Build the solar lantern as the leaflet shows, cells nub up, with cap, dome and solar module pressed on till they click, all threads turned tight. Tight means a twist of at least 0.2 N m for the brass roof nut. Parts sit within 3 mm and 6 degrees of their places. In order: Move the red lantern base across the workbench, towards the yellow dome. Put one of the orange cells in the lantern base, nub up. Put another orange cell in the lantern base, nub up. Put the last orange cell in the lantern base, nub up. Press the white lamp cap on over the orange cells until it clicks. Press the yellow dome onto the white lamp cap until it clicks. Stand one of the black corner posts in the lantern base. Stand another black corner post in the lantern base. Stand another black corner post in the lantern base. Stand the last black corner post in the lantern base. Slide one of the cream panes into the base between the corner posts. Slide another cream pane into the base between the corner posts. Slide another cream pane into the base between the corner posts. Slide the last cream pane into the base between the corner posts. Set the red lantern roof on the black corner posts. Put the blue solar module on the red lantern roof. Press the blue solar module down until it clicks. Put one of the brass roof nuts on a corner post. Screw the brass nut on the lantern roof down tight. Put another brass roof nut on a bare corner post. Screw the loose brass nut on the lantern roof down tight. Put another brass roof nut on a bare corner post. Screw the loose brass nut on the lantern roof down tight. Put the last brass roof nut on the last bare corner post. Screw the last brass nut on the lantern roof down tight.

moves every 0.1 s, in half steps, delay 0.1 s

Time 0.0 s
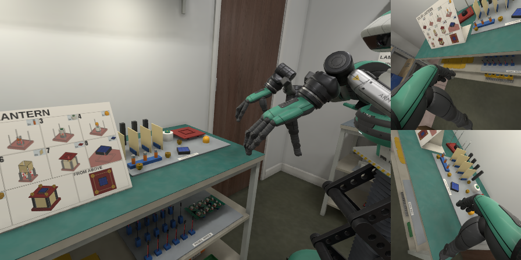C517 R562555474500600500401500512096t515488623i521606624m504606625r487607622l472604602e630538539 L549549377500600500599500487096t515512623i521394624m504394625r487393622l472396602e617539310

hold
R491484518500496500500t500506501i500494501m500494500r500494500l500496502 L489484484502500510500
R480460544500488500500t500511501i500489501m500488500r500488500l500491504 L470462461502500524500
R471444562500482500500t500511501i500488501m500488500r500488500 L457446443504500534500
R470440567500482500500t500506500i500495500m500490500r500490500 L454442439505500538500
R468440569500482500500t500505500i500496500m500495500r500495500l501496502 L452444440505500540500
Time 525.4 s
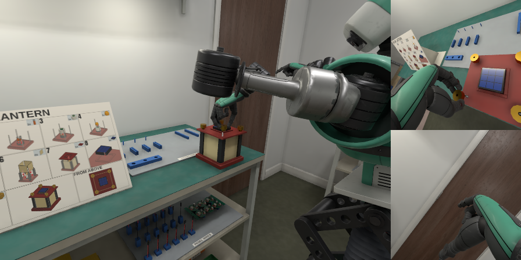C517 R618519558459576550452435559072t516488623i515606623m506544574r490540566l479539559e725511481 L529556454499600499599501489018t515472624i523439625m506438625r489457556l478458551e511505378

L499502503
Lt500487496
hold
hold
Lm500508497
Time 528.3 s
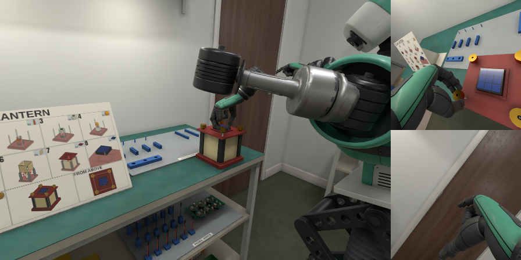C517 R618519558459576550452435559072t516488623i515606623m506544574r490540566l479539559e725511481 L529558455496600498599504489018t515471624i524439625m506437626r489457556l478458551e512504380

L503500501e505486509
L501502502e504484502
L500504500e502488499
L499504498
L501510497
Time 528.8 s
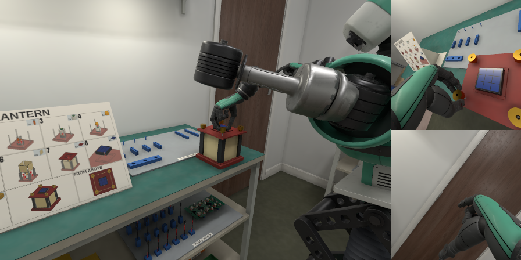C517 R618519558459576550452435559072t516488623i515606623m506544574r490540566l479539559e725511481 L529559455496600497599504489018t515471624i524439625m506437626r489457556l478458551e513501381

L498506501
L500510500
L500510500
L499508498
L499504498t500486496
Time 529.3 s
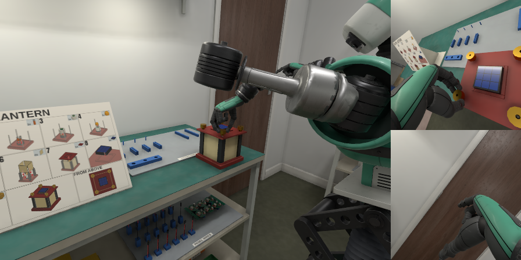C517 R618519558459576550452435559072t516488623i515606623m506544574r490540566l479539559e725511481 L529561455496600497599504489018t515472624i523439625m506438626r489457556l478458551e512502381

L499498498t500484495i500505498m500509496
hold
hold
hold
L500500500
hold
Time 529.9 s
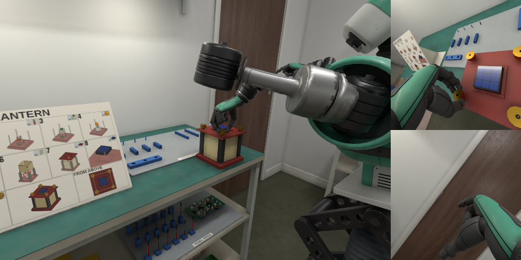C517 R618519558459576550452435559072t516488623i515606623m506544574r490540566l479539559e725511481 L529561455496600496599503489018t515471624i524440625m506438625r489457556l478458551e512502381

Lt500486496i499504499m500508497
Lt500487497i499503500
L499500498502502499500t500488497m500507497
L500500496504506495500t500489497i499503499
L499500494507524491500t500489497
L500500496505564492500t499488497
L501498497502598496500t499487497i499504499e489514395
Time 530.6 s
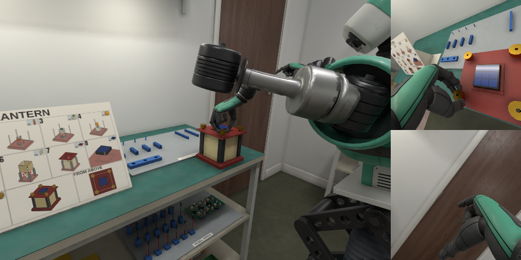C517 R618519558459576550452435559072t516488623i515606623m506544574r490540566l479539559e725511481 L529561455500600500597500477019t516472624i524439625m506438625r489457556l478458551e511502377

L501498497503612501500t498486496i499505499m499508497
L501500497503614501500
L499498498503610501500
L498498497503606501500t498487496e510516438
L496498498503600501500
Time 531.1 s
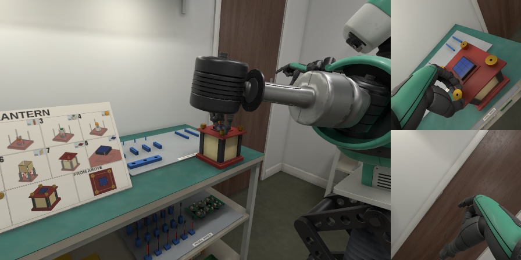C517 R618519558459576550452435559072t516488623i515606623m506544574r490540566l479539559e725511481 L529561455500600499526499403018t517471624i524439625m505438625r489457556l478458551e511509349

L497498499503594498500
L496498500503594498500
L496498500502594499500
L496498500503598501500
L496498500502606499500t497488497
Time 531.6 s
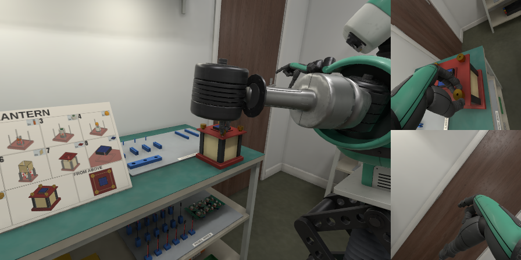C517 R618519558459576550452435559072t516488623i515606623m506544574r490540566l479539559e725511481 L529561455499600499443499418018t517471624i524438626m505437625r489457556l478458551e510511352

L497498502502612499500
L497498502500614500500
L498498501500616500500
L499498503500616500500e513496611
L499498503500600500500t497493498i499504499m501506498
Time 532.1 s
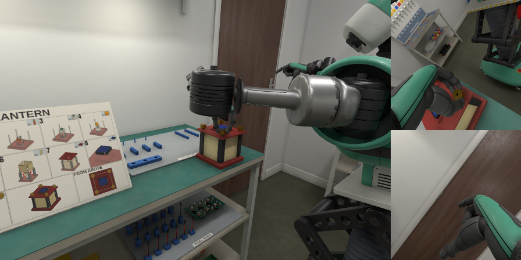C517 R618519558459576550452435559072t516488623i515606623m506544574r490540566l479539559e725511481 L529561454500600500400500495018t516470624i524438626m505437626r489457556l478458551e509514371

L499498503500556500500t500498500i500501500m500501500e512488551
L499498503500502500500t500501500i500499500m500499500
L498498501500444500500t500501500i500498500m499498500
L500500500500404500500t500502500i500498500m500498500
L499498498500388500500t500502500i500498500m500498500e489496399
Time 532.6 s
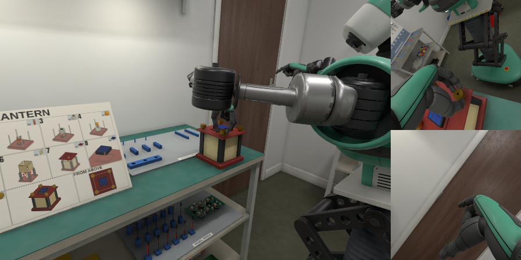C517 R618519558459576550452435559072t516488623i515606623m506544574r490540566l479539559e725511481 L529561455500600500400500503022t517472624i525435626m505435626r489457556l478458551e511513379

L500498500500386500500t500503500i500497500m500497500
L500498500500384500500t500501499i499497499
L502498499501386497500t500501500m500498500r500500501e509490413
L502498499502394499500t499500500i499498500l500500503
L503498501502402499500i500499500m501499499r500502506l501502505
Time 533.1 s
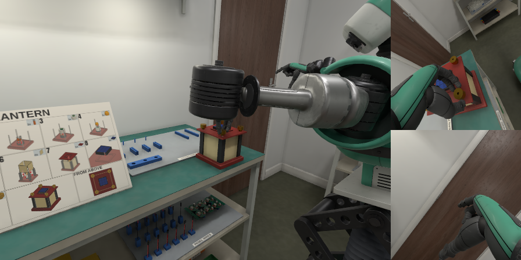C517 R618519558459576550452435559072t516488623i515606623m506544574r490540566l479539559e725511481 L529561455500600499445499416028t517474624i524432625m505432626r490457556l478458551e510512354

L503498501502406499500t499500500r500503507l501503504
L503498501502408499500r500501504l501502504
L500500500500406500500r500500502l501501504
L500500500498402501500r500500502l500500503
L501500502498396501500
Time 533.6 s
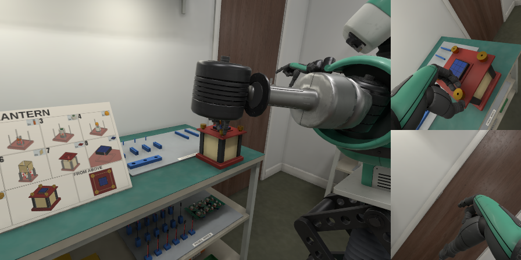C517 R618519558459576550452435559072t516488623i515606623m506544574r490540566l479539559e725511481 L529561454501600499536499407029t516474624i524431625m506431625r490459563l479461559e511509349

L501498502499390503500r500500502l500500501
L501500502498386504500t499497500i500503500m500503500r500501502
L501500502497386502500t499496500i500505500m500504500
L501498502498396501500i500505500m500504500e510484606
L500498500498440501500t500501500i500505500m500504500
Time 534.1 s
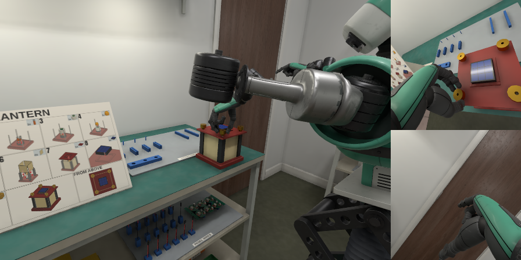C517 R618519558459576550452435559072t516488623i515606623m506544574r490540566l479539559e725511481 L529561455501600501598499479023t514473624i524435625m506434625r490460566l478461560e510506374

L500498500498494504500i500505500m500504500
L501500497498552501500i500505500m500504500
L501500497500592500500t501498500i499501500m501500500
L501500497500610500500t501492499i499503499m500502499r500500499l501500499e494516389
L502498499500614500500t501487497i498505498m500504498r500500497l501500497
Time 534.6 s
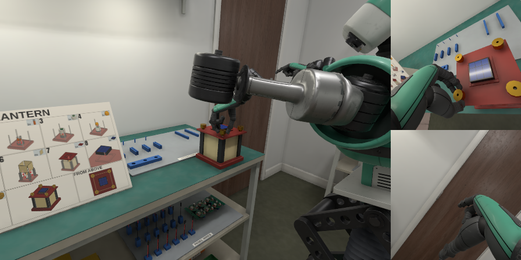C517 R618519558459576550452435559072t516488623i515606623m506544574r490540566l479539559e725511481 L529561455500600499578500437021t515473624i524437626m507437625r490460566l478461560e510507362

L502498499502612499500t500486496i499508497m499506497
L500498500504608500500i499509497r500500497l501500497
L499496498504602500500t500487497i499510497m500507498r500500497l501499497e508512455
L499496498504598500500
L498496501502596499500m500507498r500500497l500500498
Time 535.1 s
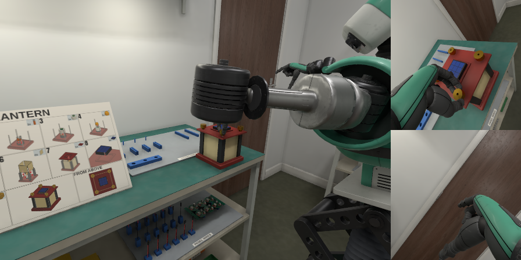C517 R618519558459576550452435559072t516488623i515606623m506544574r490540566l479539559e725511481 L529562455499600499494499400018t515471624i524438626m506438625r490460561l479460555e511511347

L498496501502596499500r500499497l500500498
L498496501502598499500e492502545
L497496499502604499500
L499496498502612499500t501487496i498510497r500499498l500499498
L500496500502616499500
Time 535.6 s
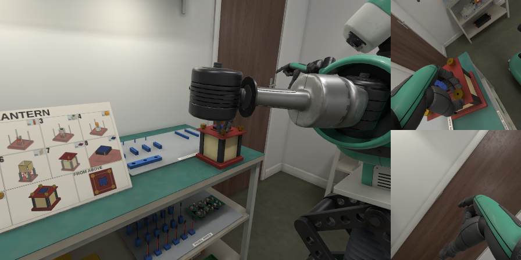C517 R618519558459576550452435559072t516488623i515606623m506544574r490540566l479539559e725511481 L529562455499600500423499436018t515470624i525437626m506438625r490459558l479460553e510512356

L500496500502616499500e502500606
L500496500500616500500r500499499l500499499
L500496500500606500500
L500496500497566499500
hold
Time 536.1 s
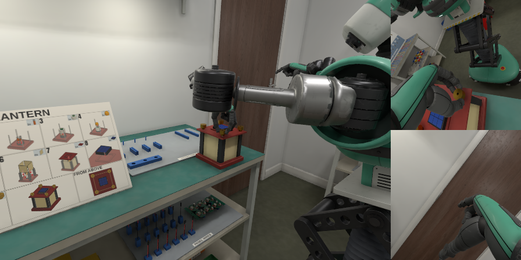C517 R618519558459576550452435559072t516488623i515606623m506544574r490540566l479539559e725511481 L529562455500600500405500530018t515471624i524437626m506438625r490458556l478459551e511514383

L499496498500504500500
hold
hold
hold
L500496500500496500500t500490497i498508497m500506497r500499500
L500496500500486500500t500496499i499503499m500502499e498492492
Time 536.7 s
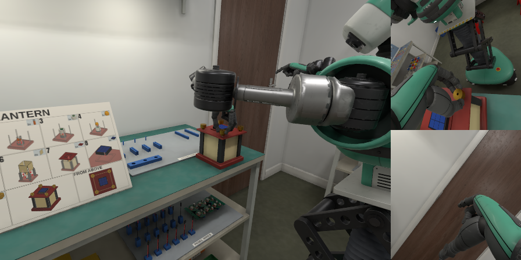C517 R618519558459576550452435559072t516488623i515606623m506544574r490540566l479539559e725511481 L529562455500600500405500532018t515471624i524438626m506438625r490458556l478459551e512514383

L500496500500448500500t500501500i500499500m500499500r500501500
L499496498498410501500i500499500m500499500r500501500
L499498498500390500500t501502500i500498500m500498500e488496398
L499498498500384500500t501502500i500498500m500498500
L499498498502384499500t500504500i500496500m500496500
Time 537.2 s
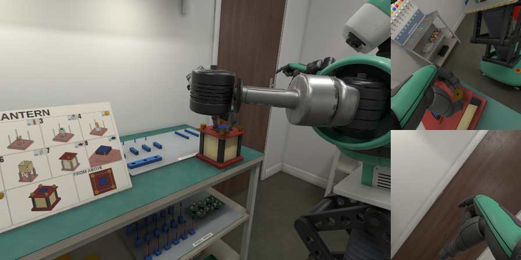C517 R618519558459576550452435559072t516488623i515606623m506544574r490540566l479539559e725511481 L529561455499600499403499477022t514472624i524435626m506435626r490458556l478459551e509514370

L502500499502386499500t500502500m500497500
L502500499502394499500e510488424
L503500501502400499500i500498500m500499500r500500503l501502502
L503500501502404499500i499499500r500501503l501502505
L503498501502408499500i499500499r500501507l500501504
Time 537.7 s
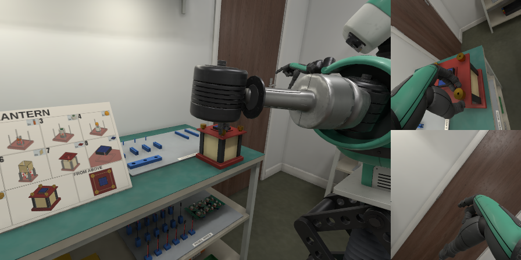C517 R618519558459576550452435559072t516488623i515606623m506544574r490540566l479539559e725511481 L529561455500600499474499403029t515475624i524431626m506431626r491458558l479460552e511511347

L502500499500408500500l500501503
L502500499498404501500l500499503
L500500500498398501500r500500502l500500503
L501500502498392501500r500500502
L501500502498388501500t500498500i500501500m500503499r500500502l500501502
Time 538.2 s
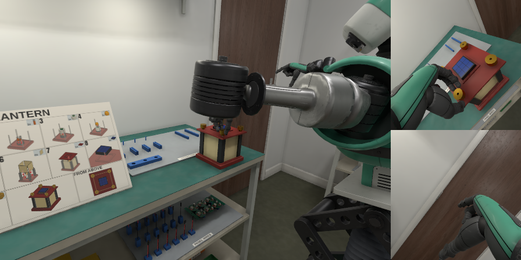C517 R618519558459576550452435559072t516488623i515606623m506544574r490540566l479539559e725511481 L529561455501600500550499413029t515475624i524431625m506431626r491459564l478460557e510509352

L500500500497384502500t500495500i500504500m500506499
L500500500497390502500m500505500
L503500501497430502500t500499500i500504500m500504500
L502500499497482502500t501501500i500504500m500504500
L501500497498542501500i500504500m500501500e496494463
